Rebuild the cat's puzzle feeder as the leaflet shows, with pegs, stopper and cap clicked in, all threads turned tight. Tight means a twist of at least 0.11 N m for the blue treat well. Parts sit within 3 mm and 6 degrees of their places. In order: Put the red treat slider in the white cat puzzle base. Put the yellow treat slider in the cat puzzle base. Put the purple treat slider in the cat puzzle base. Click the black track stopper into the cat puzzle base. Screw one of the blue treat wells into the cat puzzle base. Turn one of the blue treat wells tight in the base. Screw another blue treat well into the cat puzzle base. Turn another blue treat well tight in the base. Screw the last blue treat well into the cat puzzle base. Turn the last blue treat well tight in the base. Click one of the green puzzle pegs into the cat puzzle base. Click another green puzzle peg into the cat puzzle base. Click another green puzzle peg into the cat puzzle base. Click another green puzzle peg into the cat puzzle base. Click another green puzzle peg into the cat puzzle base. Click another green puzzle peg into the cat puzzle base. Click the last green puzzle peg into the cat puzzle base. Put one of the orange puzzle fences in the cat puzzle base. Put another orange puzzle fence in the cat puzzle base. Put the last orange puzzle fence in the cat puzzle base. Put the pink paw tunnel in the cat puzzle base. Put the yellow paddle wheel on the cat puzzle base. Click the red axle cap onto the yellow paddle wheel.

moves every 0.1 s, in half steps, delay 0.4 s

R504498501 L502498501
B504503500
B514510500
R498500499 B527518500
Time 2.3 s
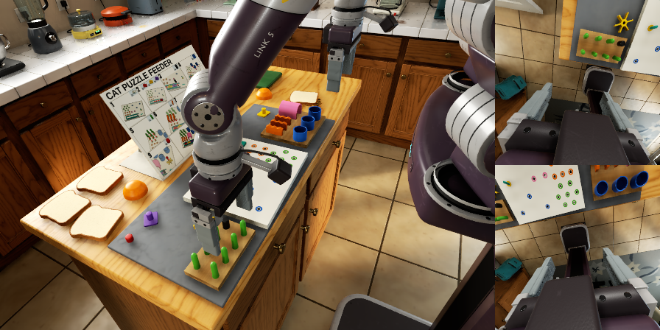C539 R548580430499600500548500588094e602480422 L487601336501600500547500588094e533492336

B538525500
B544529500
B545530500
B540527500
B531521500
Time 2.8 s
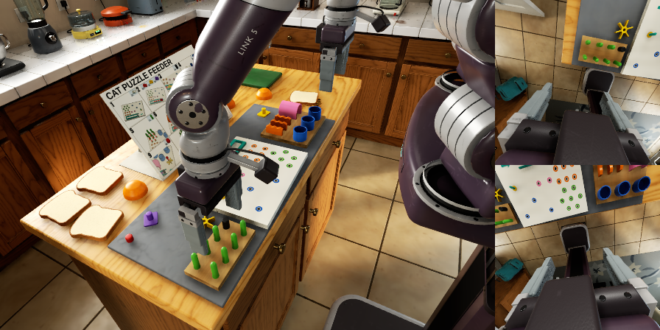C539 R541579429498600500548500588094e596480421 L479600336500600500547500588094e526492336

B518512500
hold
hold
hold
hold
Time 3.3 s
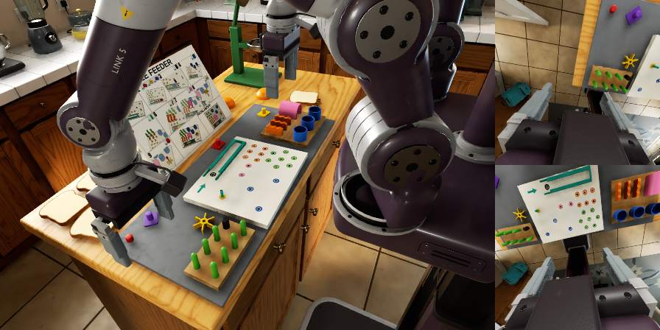C539 R513580426500600501548500588094e570479419 L451601333502600500547499588094e501492333

L491504499
hold
hold
hold
hold
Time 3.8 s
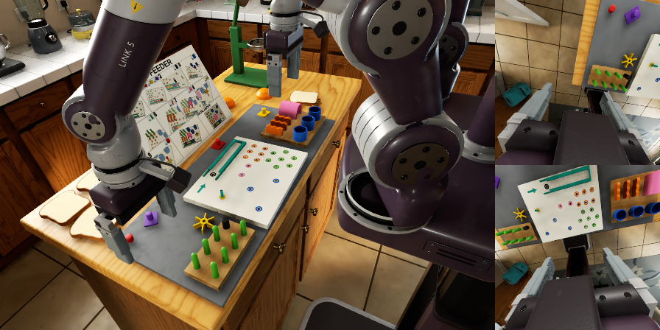C539 R515580427499600500548500588094e568480419 L453600333501600500547500588094e499492333

hold
hold
hold
hold
hold
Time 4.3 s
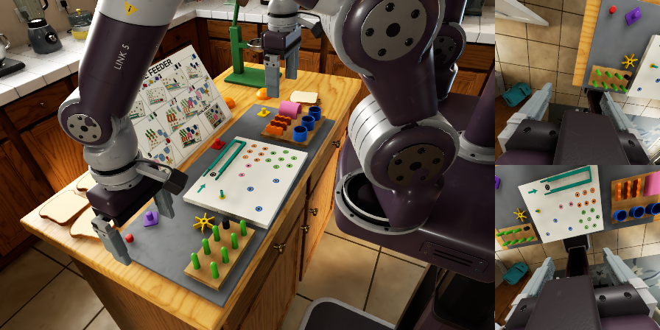C539 R514580426499600500548500588094e568480419 L452600333501600500547500588094e499492333

hold
R498506507
R488518514500500500492
R472534525
R459550536500500500494
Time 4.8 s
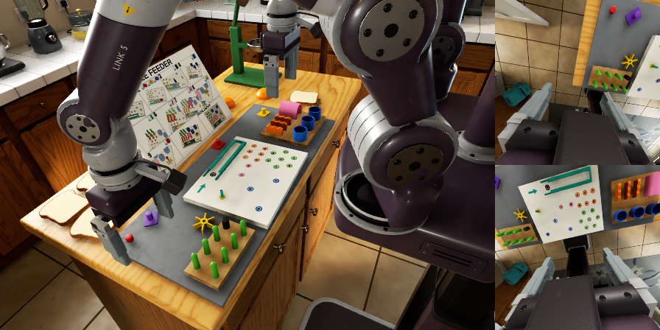C539 R514580426499600500548500588094e568480419 L452601333501600500548499588094e499492333

R451562544
R446566550500500500493
R444568551
R446568550501500502493
R446570550
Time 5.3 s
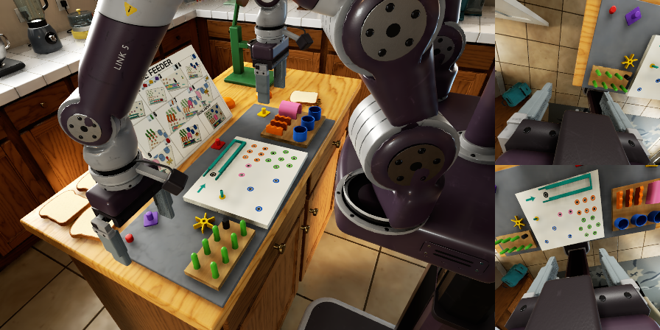C539 R507589433500600500548500588080e558483422 L452601333501600500547500588094e499492333

R446570550501500504493
R444568551
R442568551501500502493
R444568551
R444570549503500503494
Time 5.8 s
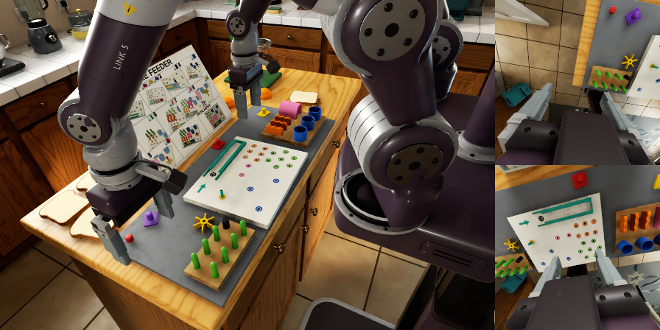C539 R492608447501600499548500588059e538498431 L452601333501600500548500588094e499492333

R444570551
R444568551501500504494
R447564546
R452556542
R467538529
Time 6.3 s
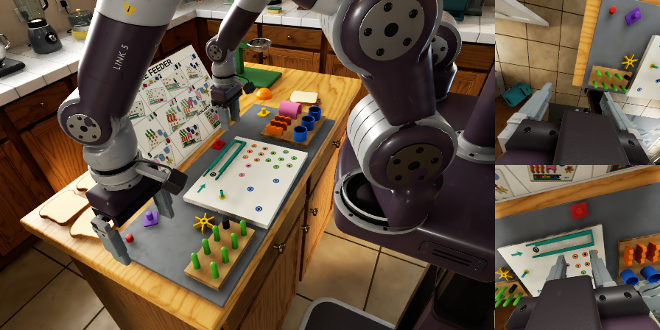C539 R476627460501600500548500588046e524519441 L452601333501600500548500588094e499492333

R482522518
R492510509
R497504503
hold
hold
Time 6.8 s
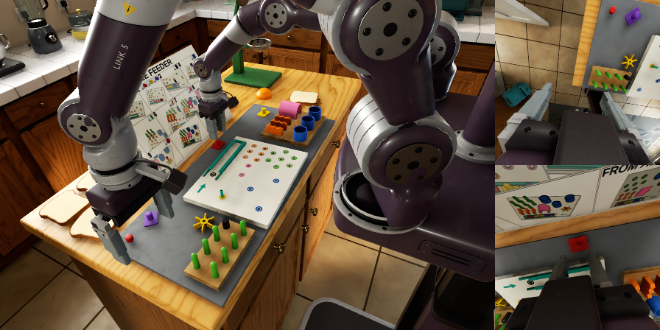C539 R465641471501600499548500588040e517543447 L452601333501600500548500588094e499492333

hold
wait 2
R504496501
hold
R504496501
hold
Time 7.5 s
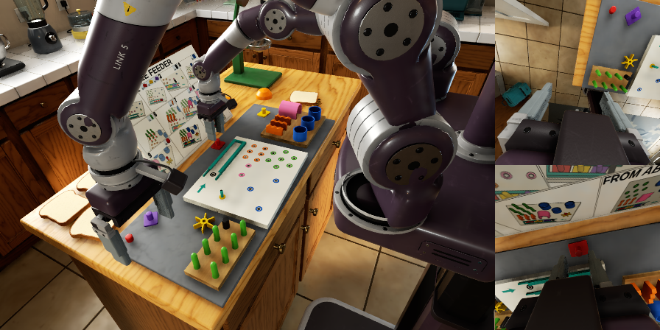C539 R464642472500600500548500588040e517547448 L452601333501600500548500588094e499492333

hold
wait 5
R502508501500500500495
R502518501500500500492
R503526503
R503532503
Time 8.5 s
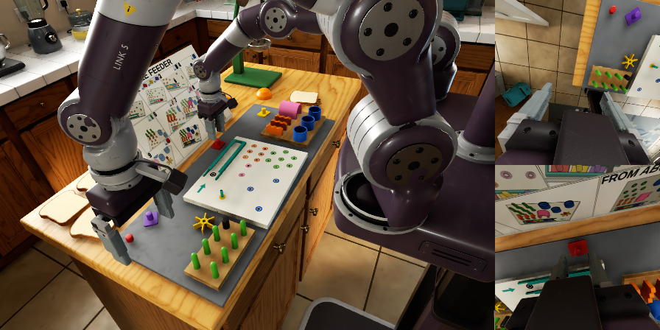C539 R464642472500600500548500588040e517546448 L452601333501600500547500588094e499492333

R502524501
R502512501
hold
hold
R502498499500500500468
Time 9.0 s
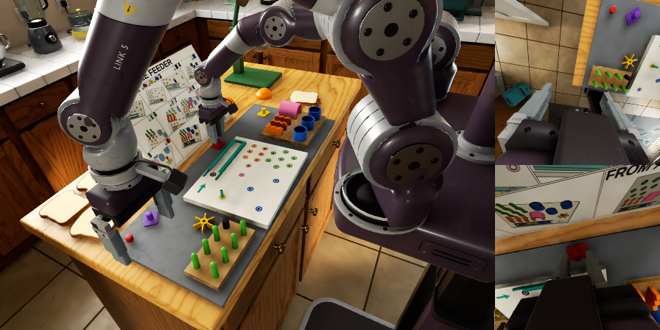C539 R464647472500600500548500588032e516551448 L452601333501600500548500588094e499492333

hold
hold
hold
R504496499
R504484499
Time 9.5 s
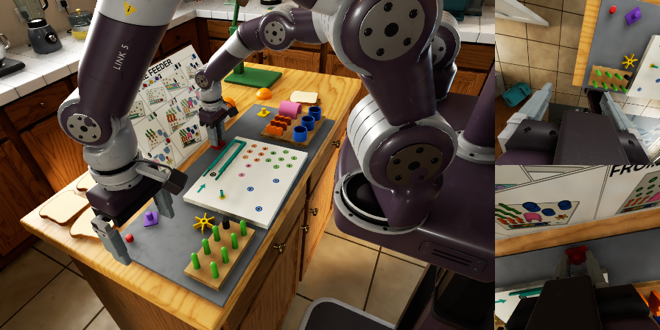C539 R464649473500600500548500588024e516553448 L452601333501600500547500588094e499492333

R503470497
R502450480
R502440458
R500456427
R497480403
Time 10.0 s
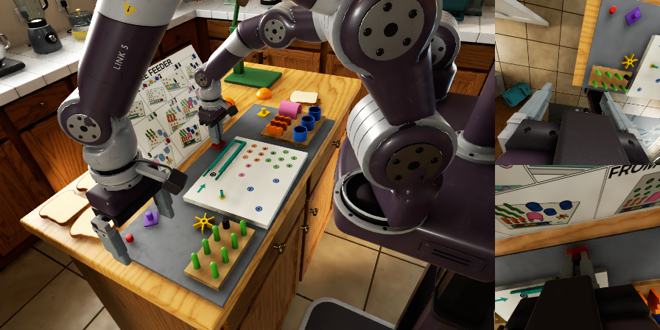C539 R464647472500600500548500588015e516552448 L452601333501600500548500588094e499492333

R496494392
R496496392
R498498392
R498498392
R498498398
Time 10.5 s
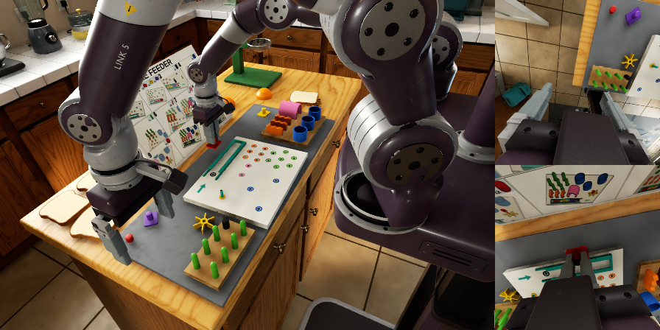C539 R462638455500600501548500588015e515539440 L452601333501600500547500588094e499492333

R500500410
R500506439
R500510466
R502506487
hold
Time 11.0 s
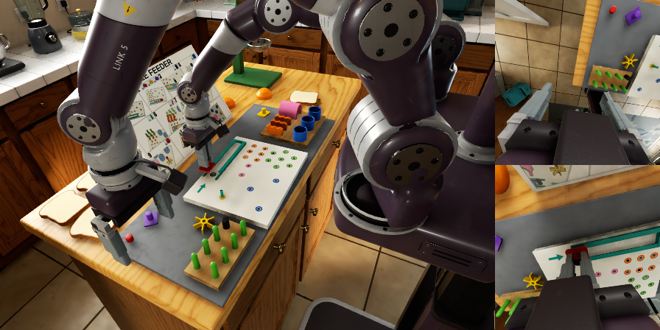C539 R460638427500600500548500588015e513535423 L452601333501600500548500588094e499492333

hold
hold
hold
hold
hold
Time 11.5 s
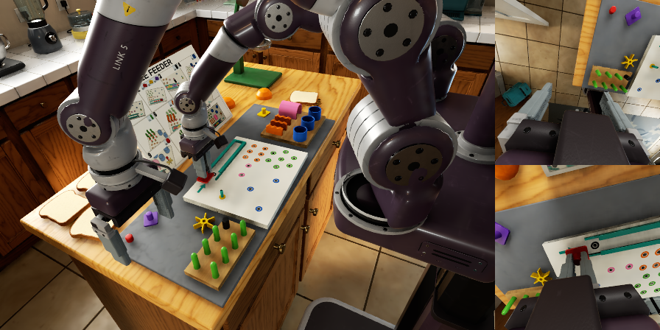C539 R459639420500600500548500588015e512537418 L452601333501600500548500588094e499492333

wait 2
R501508502
R498520501500502500500
R501526502
R503524503
R509514516
R515504529
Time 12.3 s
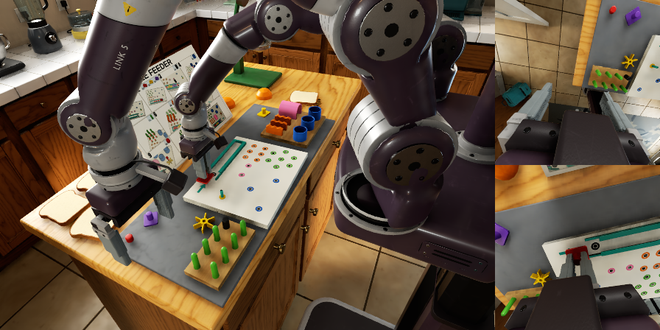C539 R459641420500600500548500588015e512538418 L452601333501600500548499588094e499492333

R519502536
R519502536
R518500530
R513500523502500499510
R508500512502500499506
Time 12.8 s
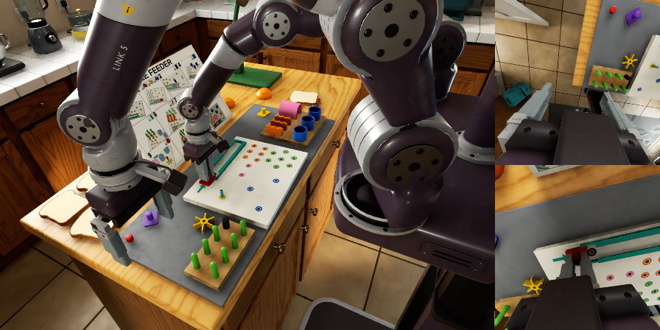C539 R460645424500600500549501587015e512541420 L452601333501600500547499588094e499492333

R506500505500500500500
hold
hold
R502494499
R502490499
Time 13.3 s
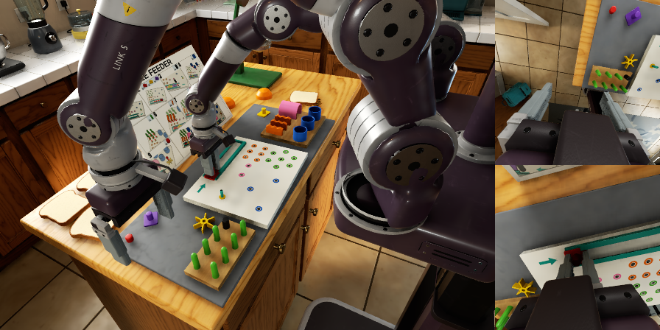C539 R463645429500600500549500587021e513539424 L452601333501600500548499588094e499492333

R502492501
hold
R502498501
hold
R503498503
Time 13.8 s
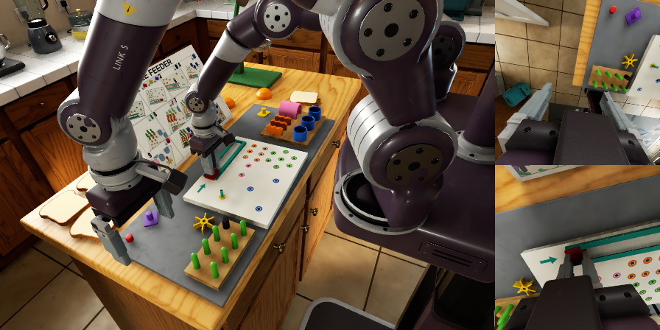C539 R463644429500600500549500587021e513538424 L452601333501600500548499588094e499492333

R508498512
R513498523
R524498543
R533498561
R535498573
R536498577
R538498576
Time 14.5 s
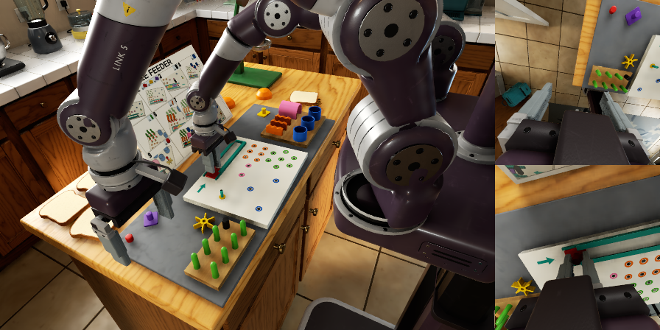C539 R464644432500600500549500587021e513537425 L452601333501600500547499588094e499492333

R537498574
R531498561
R525498547
R518500530
R509500516
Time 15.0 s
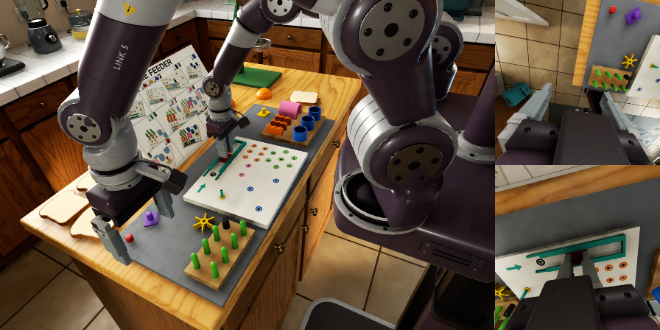C539 R474644450500600500548501587021e517534437 L452601333501600500548499588094e499492333

R506498506
R506498505
hold
R502498501
hold
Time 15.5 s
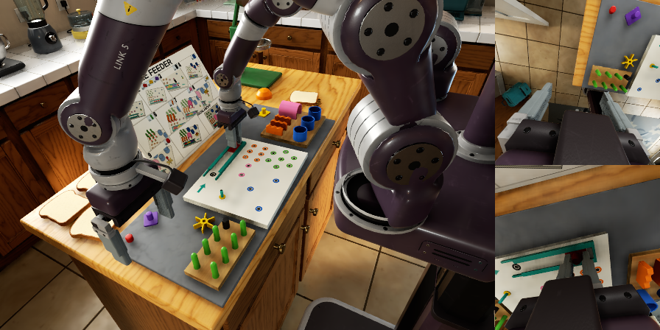C539 R479644461500600500548500587021e520533444 L452601333501600500547500588094e499492333

hold
R502486499
R503470503
R509450514
R514438531500500500503
R526456559
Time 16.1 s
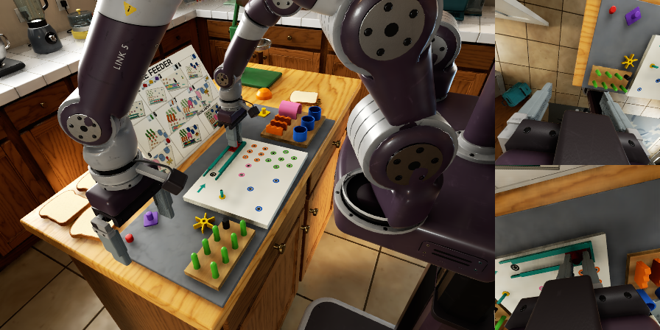C539 R480644462500600500548500587021e520533444 L452601333501600500548500588094e499492333

R535482586
R539496599
R539500601500500500504
R541500600
R541498598
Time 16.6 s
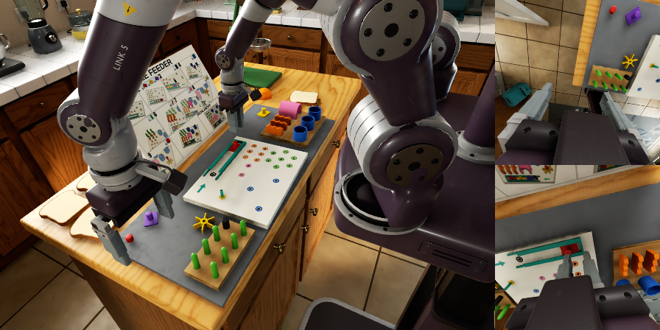C539 R483633469500600500548500587024e525525447 L452601333501600500548499588094e499492333

R543498598
R541498598501500502504
R539500599
R538506595502500499500
R531530572
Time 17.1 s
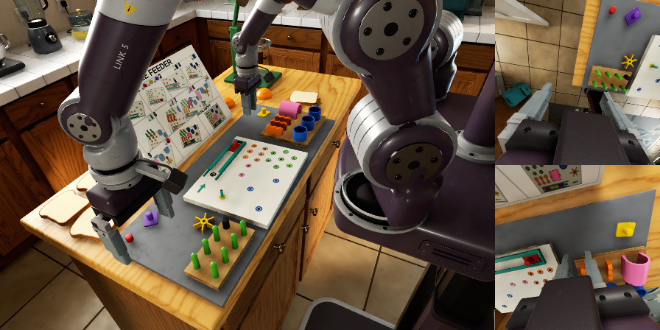C539 R494633495500600499549501587028e533528463 L452601333501600500547500588094e499492333

R520554544
R508550520
R504532505
R501516498
R501508498
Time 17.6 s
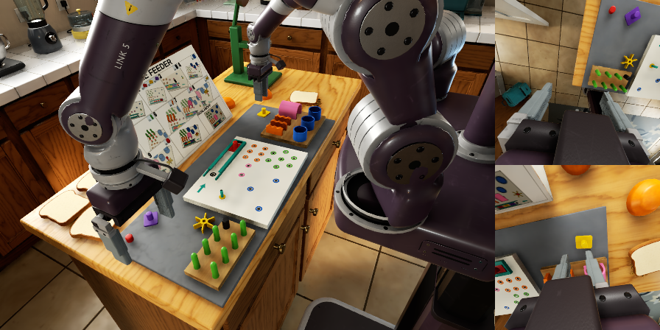C539 R504635519500600499549501587032e540539475 L452600334501600500547500588094e499492333

hold
hold
R501498498
hold
hold
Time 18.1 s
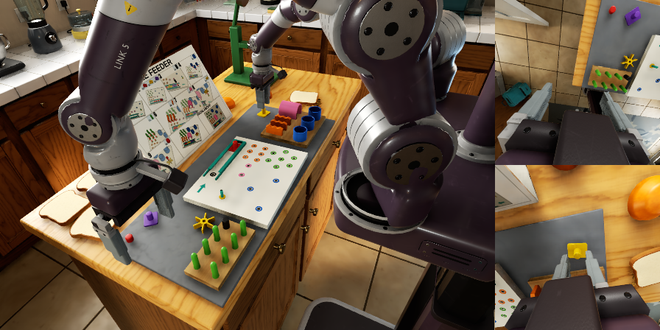C539 R505644522500600500549500587032e540547477 L452601333501600500548500588094e499492333

hold
hold
R501498498
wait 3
R503504497
R503512497
R504520499
R504524499
R502518499
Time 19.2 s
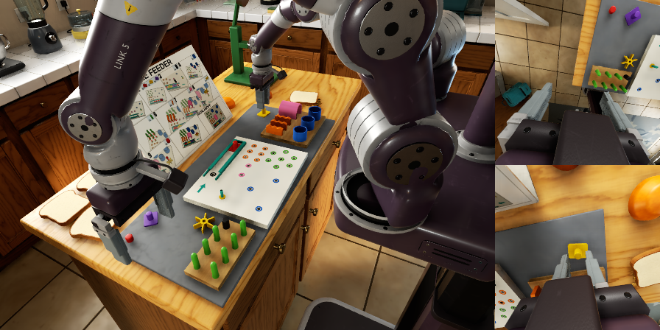C539 R505644522500600500549500587032e540547477 L452601333501600500548500588094e499492333

R502508499
R501502498
hold
R501498498500500500469
hold
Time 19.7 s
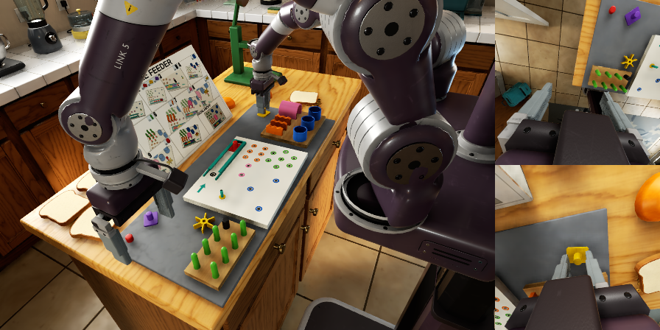C539 R505649522500600500549500587032e540551478 L452601334501600500548500588094e499492333

hold
hold
R502494499
R502484499
R501468498
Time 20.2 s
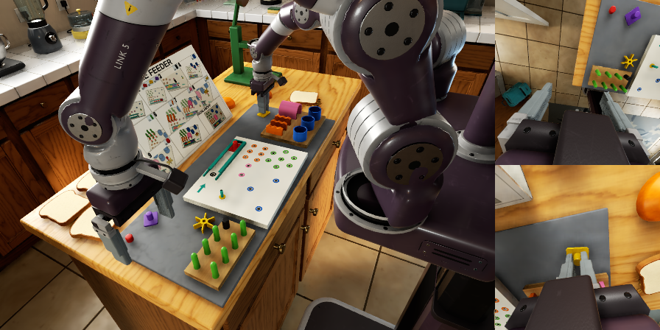C539 R505649522500600500549500587015e540551477 L452601333501600500547500588094e499492333

R497444484
R490426467500498500500
R477442438500496500500
R466472410498494499500
R460490397498494499500
R457496394500494500500
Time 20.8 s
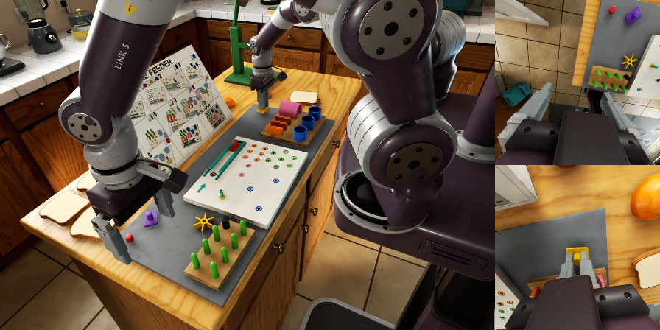C539 R505643521500600500549500587015e540545477 L452601334501600500547500588094e499492333

R459498393500494500500
R459498395498494501500
R459498395498494501500
R459498395498494501500
R459498393498494501500
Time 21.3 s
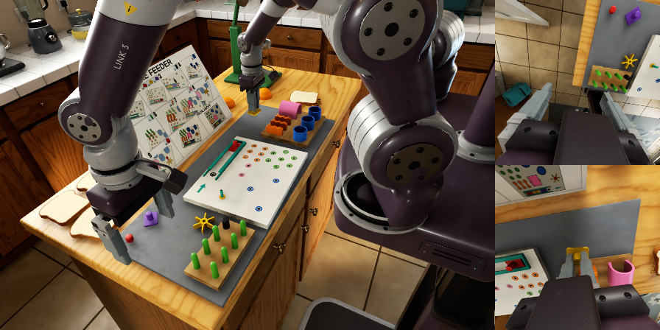C539 R495635499500600501544499590015e533531464 L452601333501600500547500588094e499492333

R458498396498494501500
R458500396498494501500
R459500395498494501500
R459498395500494500500
R458498396500494500500
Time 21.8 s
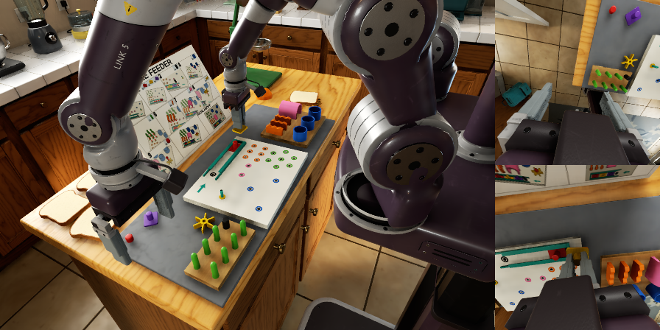C539 R482635471500600501539500592015e525527449 L452601333501600500548500588094e499492333

R458498396498494501500
R458500398498492501500
R462502403
R465506414499494502500
R479516444
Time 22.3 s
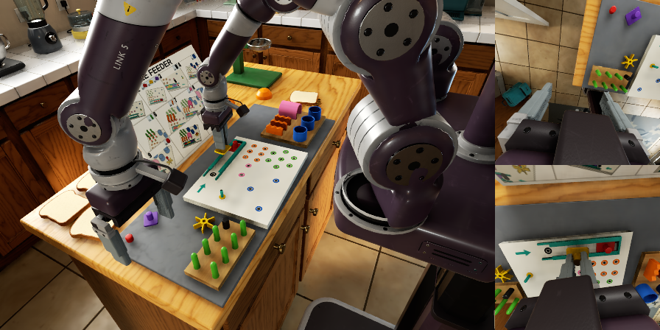C539 R470635444500600501534499594015e518529432 L452601333501600500548500588094e499492333

R492522473
R500516492
hold
hold
hold
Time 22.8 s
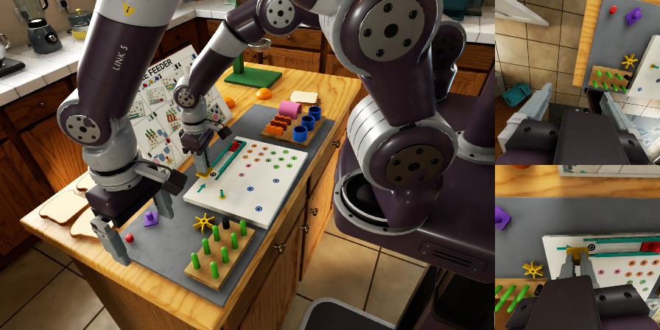C539 R459637421500600501529499596015e513536418 L452601333501600500548499588094e499492333

hold
hold
R503500503
hold
hold
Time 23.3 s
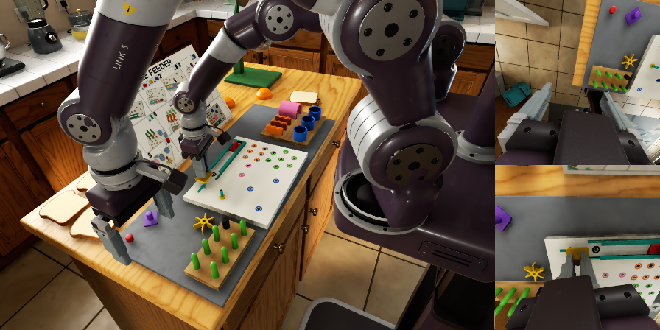C539 R459639420499600500529500596015e513538418 L452601333501600500548499588094e499492333

hold
hold
hold
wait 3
R504510501
R504520501
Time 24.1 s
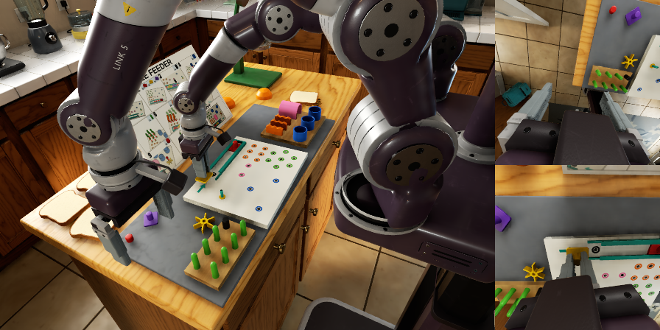C539 R459639420500600500529500596015e513538418 L452601333501600500547499588094e499492333

R504524501
R506522505
R511514515
R515504529
R519500536
R519500536e498488521 Le498504501
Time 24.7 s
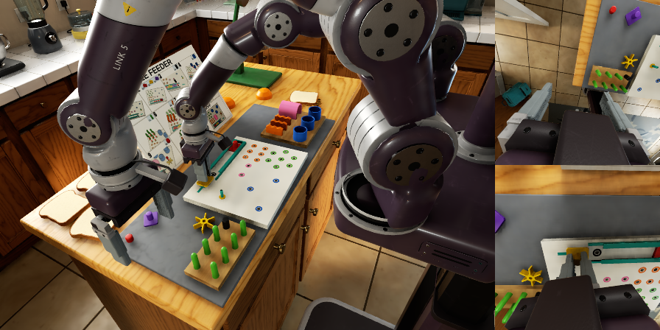C539 R459644420500600500529500596015e512541418 L452601333501600500547499588094e499492333

R517500528
R513500521499500498510
R508500512499500498506
hold
hold
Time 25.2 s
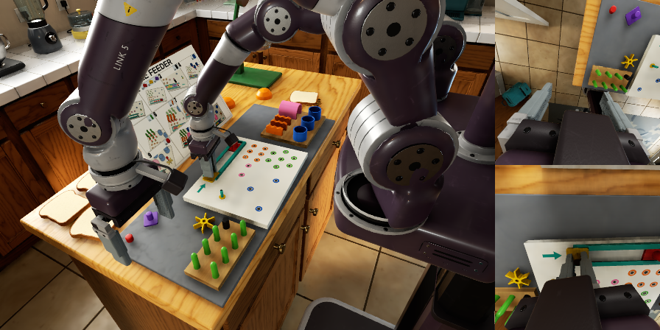C539 R463645427499600500529500596015e512539422 L452601333501600500547499588094e499492333

hold
R504494501
R502490501
hold
hold
hold
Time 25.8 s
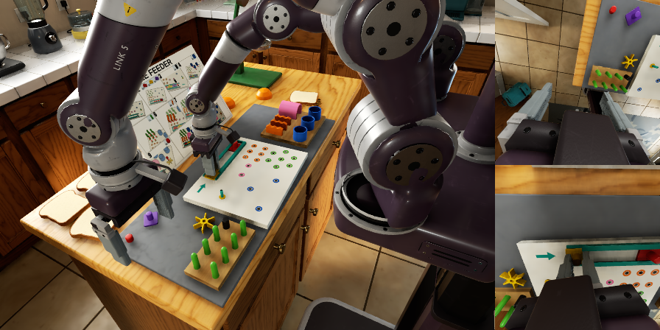C539 R464645429500600500529500596021e512539424 L452601333501600500547499588094e499492333

R507498508
R513498521
R521498540
R527498554
R530498564
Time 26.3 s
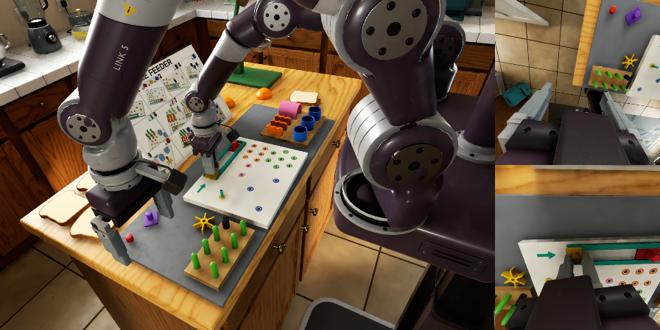C539 R464644430500600500529500596021e513538424 L452601333501600500548499588094e499492333

R533498565
R527498554
R521500540
R513498523
R508498512
